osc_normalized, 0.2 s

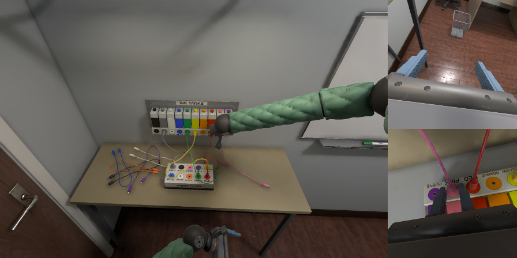R 877 -98 1019, 61 1 -80, -2 100 -1, 26. L 404 -168 812, 0 -87 -50, -100 0 0, 99. Base. Camera 147 2 1674, 76 3 -65, 4 -100 0

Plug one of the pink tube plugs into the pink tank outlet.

[0.001, -0.003, -0.001, 0.000, 0.000, 0.000, 0.53, 0.000, 0.000, 0.000, 0.000, 0.000, 0.000, -0.81, 0.000, 0.000, 0.000]
